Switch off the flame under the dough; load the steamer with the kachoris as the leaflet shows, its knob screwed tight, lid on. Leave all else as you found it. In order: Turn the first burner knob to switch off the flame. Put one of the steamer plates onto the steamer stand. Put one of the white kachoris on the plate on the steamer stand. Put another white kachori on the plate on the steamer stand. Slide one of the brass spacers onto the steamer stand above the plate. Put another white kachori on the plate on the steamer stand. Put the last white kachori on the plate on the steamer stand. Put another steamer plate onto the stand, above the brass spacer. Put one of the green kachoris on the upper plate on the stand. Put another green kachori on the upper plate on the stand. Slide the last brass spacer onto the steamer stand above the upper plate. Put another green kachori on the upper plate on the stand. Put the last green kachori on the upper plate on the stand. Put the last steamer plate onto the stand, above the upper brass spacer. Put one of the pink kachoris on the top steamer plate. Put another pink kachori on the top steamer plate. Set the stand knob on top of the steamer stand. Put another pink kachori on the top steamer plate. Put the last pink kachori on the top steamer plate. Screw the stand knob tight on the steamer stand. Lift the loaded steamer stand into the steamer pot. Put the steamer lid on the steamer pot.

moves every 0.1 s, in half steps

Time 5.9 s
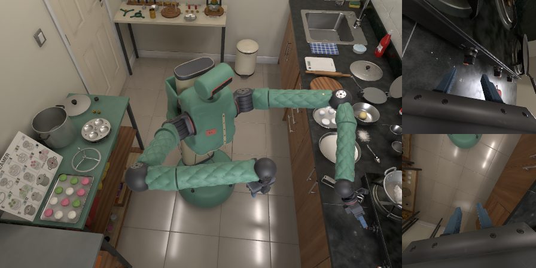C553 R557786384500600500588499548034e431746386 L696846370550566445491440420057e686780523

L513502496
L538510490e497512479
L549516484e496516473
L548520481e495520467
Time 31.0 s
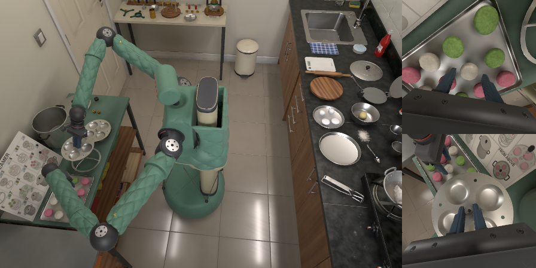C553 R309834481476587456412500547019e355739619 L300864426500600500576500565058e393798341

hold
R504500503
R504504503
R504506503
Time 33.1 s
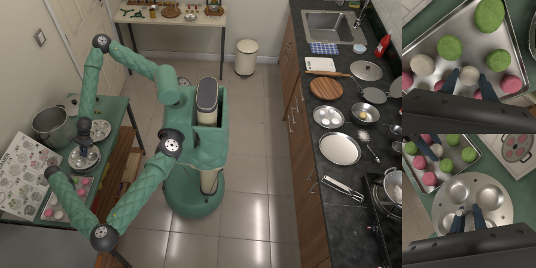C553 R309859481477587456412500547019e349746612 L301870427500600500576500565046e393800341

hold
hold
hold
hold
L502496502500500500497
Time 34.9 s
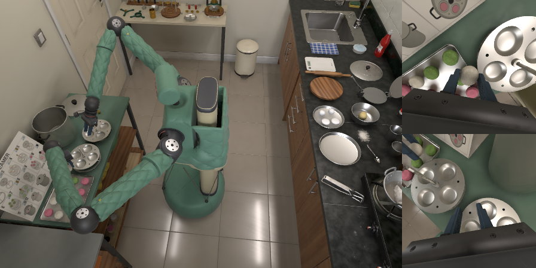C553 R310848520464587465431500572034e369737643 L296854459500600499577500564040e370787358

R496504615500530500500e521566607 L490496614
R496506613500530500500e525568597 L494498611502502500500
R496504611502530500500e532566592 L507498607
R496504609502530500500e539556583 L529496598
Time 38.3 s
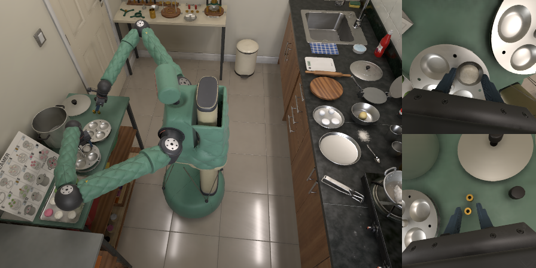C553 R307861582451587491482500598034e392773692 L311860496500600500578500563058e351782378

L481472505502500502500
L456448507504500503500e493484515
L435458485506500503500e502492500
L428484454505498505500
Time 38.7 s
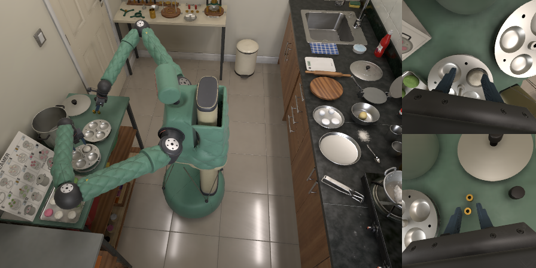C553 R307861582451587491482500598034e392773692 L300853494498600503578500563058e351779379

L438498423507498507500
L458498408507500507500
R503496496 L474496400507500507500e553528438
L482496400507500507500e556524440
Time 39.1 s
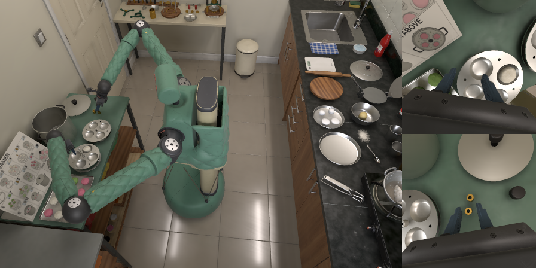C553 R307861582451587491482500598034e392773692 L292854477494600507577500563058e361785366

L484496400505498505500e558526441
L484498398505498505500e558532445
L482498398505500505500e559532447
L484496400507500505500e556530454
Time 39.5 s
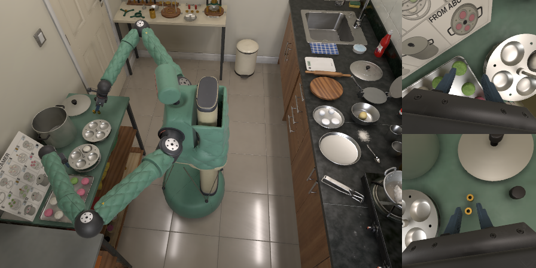C553 R307861582451587491482500598034e392773692 L287854452490599513577500564058e376792352

L486496400505498505500e555528458
L486496398505498507500e552528464
L483496402505500507500e550526468
L485498402505500505500e545524473
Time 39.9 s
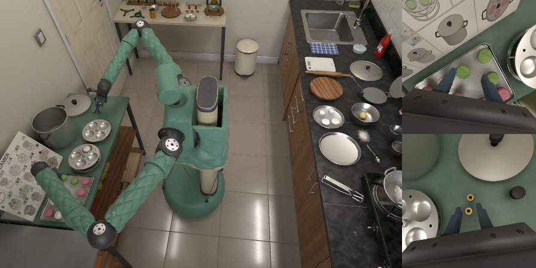C553 R307861582451587491482500598034e392773692 L284853430485597517577500564058e390798343

L484502400505498505500e542524476
L486508411505498505500e535522481
L490526438503500505500
L495540467502500502500
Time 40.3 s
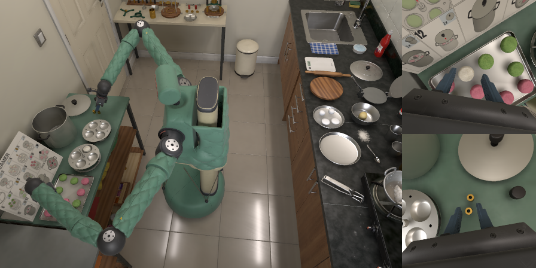C553 R307860582451587491482500598034e392773692 L281858413482596521576500565058e400803338

L500536488
L500522498
L502506502
hold
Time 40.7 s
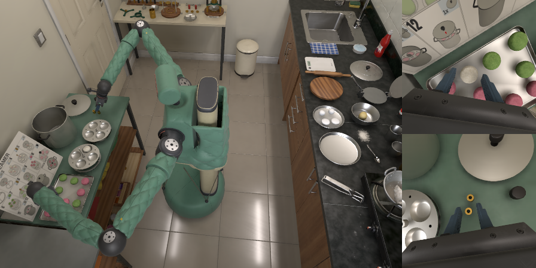C553 R307861582451587491482500598034e392774692 L281863412482596521576500565058e401805337

L504496503
hold
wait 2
L501494504
hold
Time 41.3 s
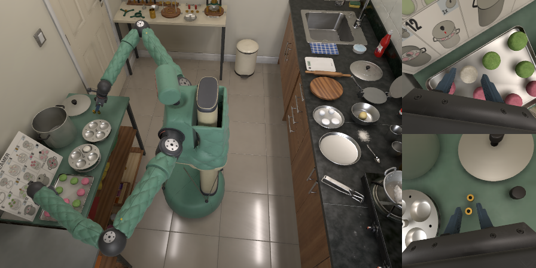C553 R307861582451587491482500598034e392773692 L281863412482596521576500565058e400805337

hold
L502496502
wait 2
L504512501500500500497
L506526499500500500496
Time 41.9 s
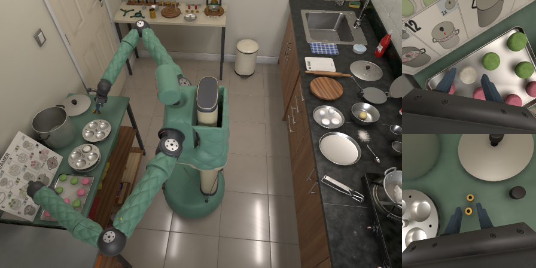C553 R307861582451587491482500598034e392773692 L281863412482596521576500565058e400805337

L504526499
L502518500500500502497
L502510502
L502504502500500500497
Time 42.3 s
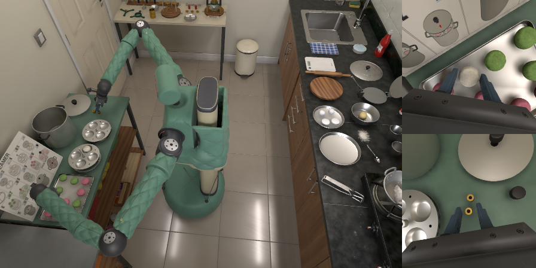C553 R307861582451587491482500598034e392773692 L281869412482596521576500565051e401807337

hold
L502496500500500500497
hold
hold
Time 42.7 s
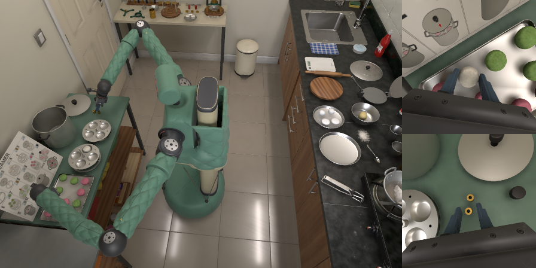C553 R307861582451587491482500598034e392773692 L281869412482596521576500565046e401807337

hold
L502496502500500500497
L502496502500500500496
hold
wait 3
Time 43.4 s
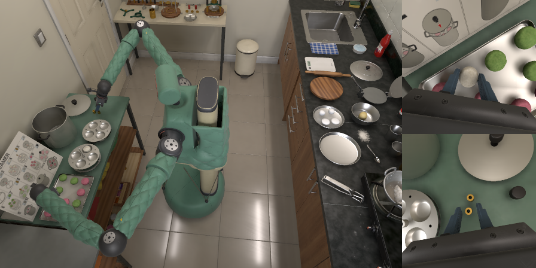C553 R307861582451587491482500598034e392773692 L281869412482596521576500565042e401807337

L504454503e491484505
L507414509
L519412535
L532444564
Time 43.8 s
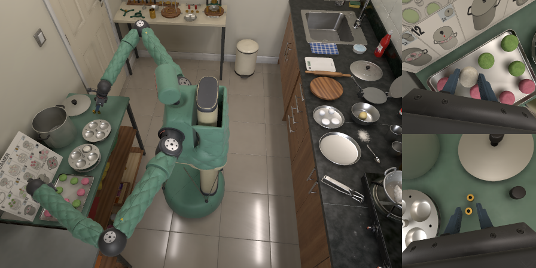C553 R307861582451587491482500598034e392773692 L282858413482596521576500565042e401803337

L539470583500502500500
L542490588e471482516
L544498592
L545496595
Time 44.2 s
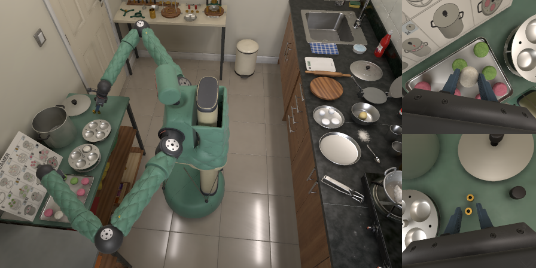C553 R307861582451587491482500598034e392773692 L291853434482596521577500564042e397800339

L547496595500502500500
L547496595e453480527
L545496595e451476528
L544498590e450478530
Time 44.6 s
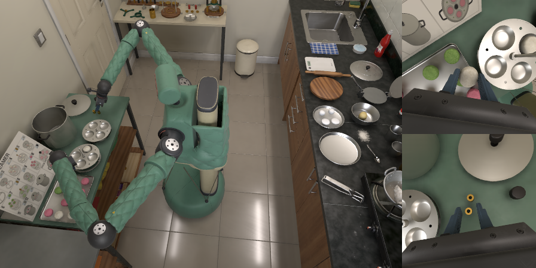C553 R307861582451587491482500598034e392773692 L301853454482596521577501564042e389797344

L541502584
L533506570
L523512544500502500500
L511512518
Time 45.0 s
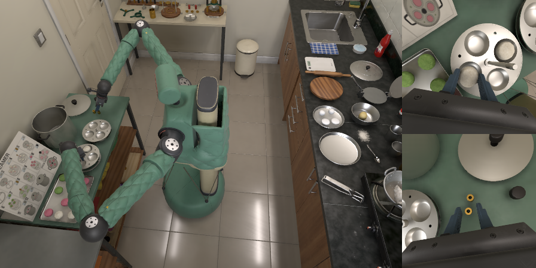C553 R307861582451587491482500598034e392773692 L308856469482596521577501563042e381794349

L503506505
hold
hold
L502496500
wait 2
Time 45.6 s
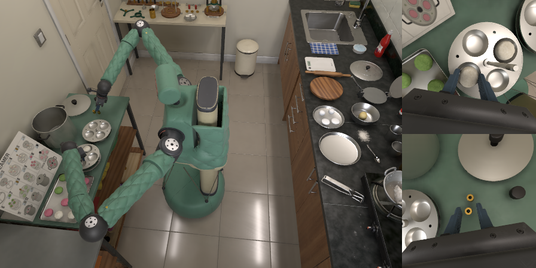C553 R307861582451587491482500598034e392773692 L308857469482596521578500563042e381795349

hold
L502498498
hold
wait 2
L502504502
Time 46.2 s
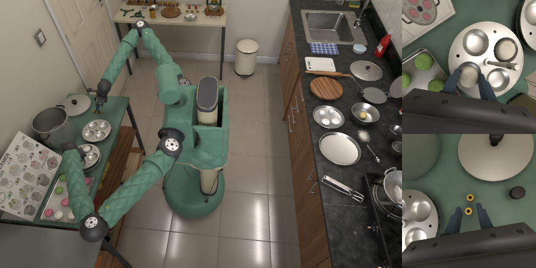C553 R307861582451587491482500598034e392773692 L308857469482596521578500563042e381795349

L502512502
L502510502
L502504500500500500516
L502500500
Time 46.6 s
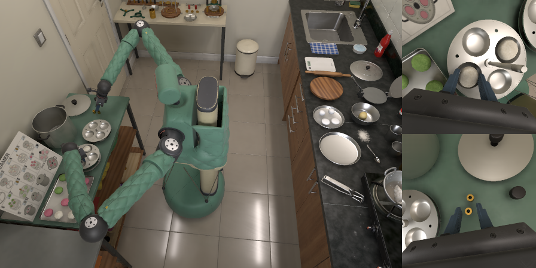C553 R307861582451587491482500598034e392773692 L308859469482596521578500563042e381796349

hold
hold
hold
hold
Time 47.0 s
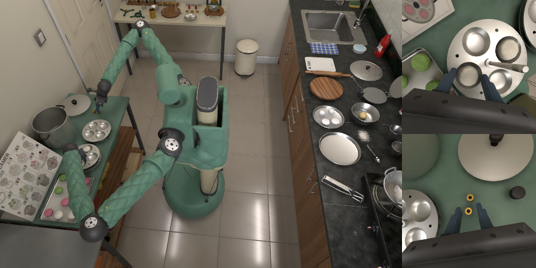C553 R307861582451587491482500598034e392773692 L308859469483596521578500563058e381796349

hold
hold
hold
R503514496 L504470474
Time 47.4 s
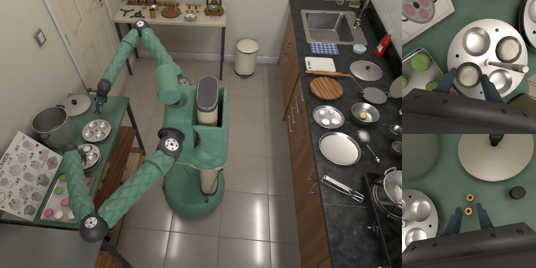C553 R307861582451587491482500598034e392773692 L308859469483596521578500563058e381796349

R505530493 L505448444e542496476
R505530493 L507458418e563510464
R503520496e484530501 L508484404e572528459
R502514500e489538506 L509496394500498500500e577536460
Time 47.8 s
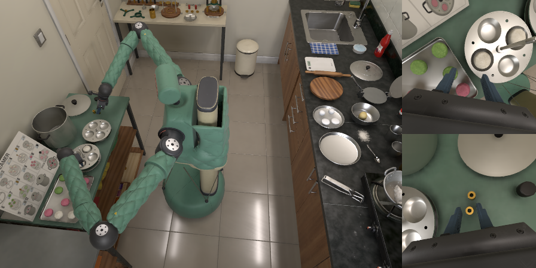C553 R307867580451587491482500598034e389777691 L309852453482596521578500563058e395798341

R502510502498500500466e493532507 L507498392e577536464
Re494518501 L509498396e572534467
L508498398e569534473
L508496398e564534478
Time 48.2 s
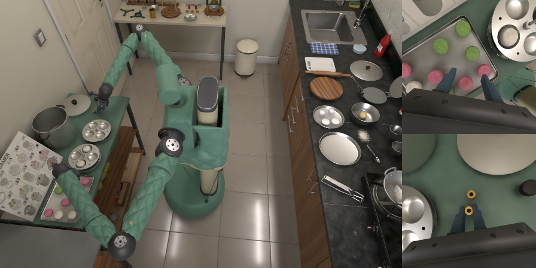C553 R307868581451587491482501598017e389781693 L310852430482596521577500564058e413807333

L509496394e564530482
L507498394500498500500
L506498398
L508504400
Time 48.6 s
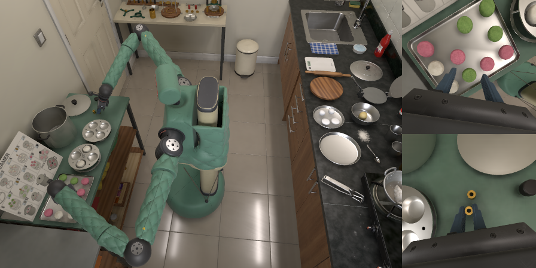C553 R307868580451587491482501598016e389781693 L312853406482596522577500564058e429814329

L507512406498498500500
L506528440
L503544468
L502540490
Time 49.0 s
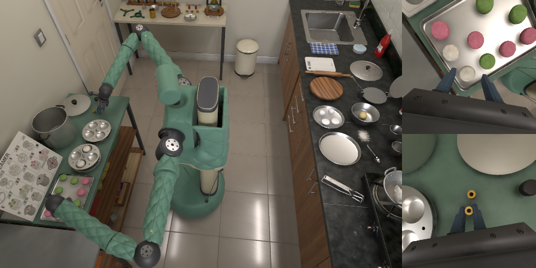C553 R307868581451587491482501598016e389781693 L313858392482596521576500565058e437818328

L502524498
L504508503
hold
hold
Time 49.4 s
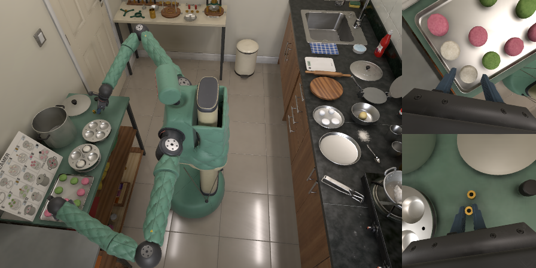C553 R307868581451587491482500598016e389781693 L313863391482596521576500565058e438818328

hold
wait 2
R501498504 L500494502
hold
L502496502
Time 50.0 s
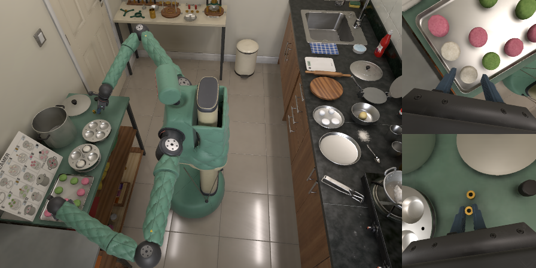C553 R307868581451587491482501598016e389781693 L313863392482596521576500565058e437818328

hold
hold
L504512501
L508526501500500500497
L508526501
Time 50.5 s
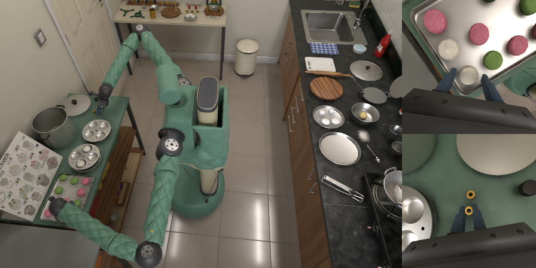C553 R307868581451587491482501598016e389781693 L314867391482596521576500565055e438819328

L504516503
L502510502500500500497
L502504502
L502500500500500500497
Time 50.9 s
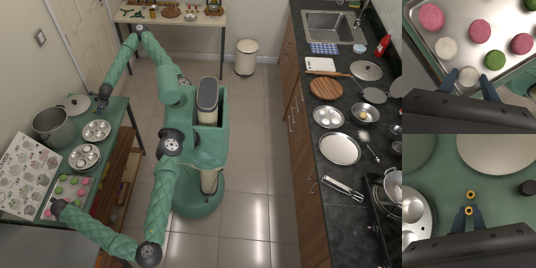C553 R307868581451587491482501598016e389781693 L314869392482596521576500565049e439819328

hold
L502496500500500500497
L502496502
hold
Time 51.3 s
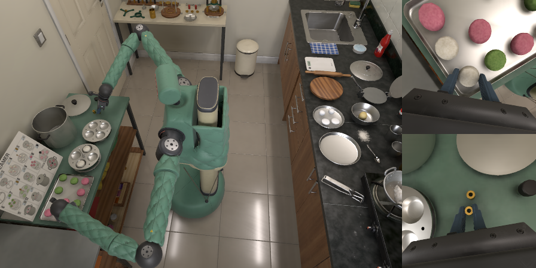C553 R307868581451587491482501598016e389781693 L314869391482596521576500565046e439819328

L502496502500500500497
hold
hold
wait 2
L502496500500500502497
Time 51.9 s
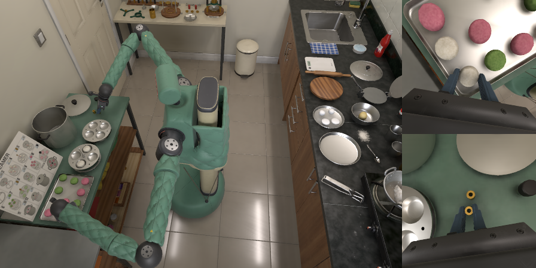C553 R307868581451587491482501598016e389781693 L314869392482596521576500565043e438819328

L502496500500500502496
hold
L502496502
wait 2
L501450504
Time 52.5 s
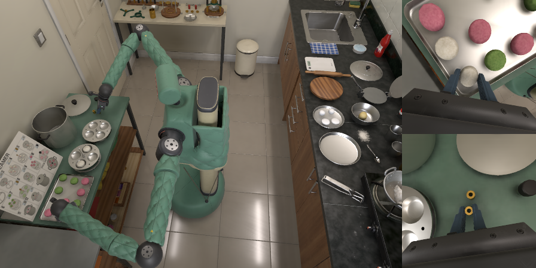C553 R307868581451587491482501598016e389781693 L314869391482596521576500565040e439819328

L502410511
L507416542
L510446575
L513472597
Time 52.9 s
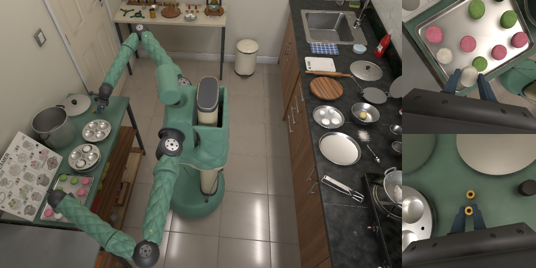C553 R307868581451587491482501598016e389781693 L315854400482596521576500565040e434816328

L513490605500502498500
L513496609e437472514
L513498607500502500500e435468516
L515496608e428466519
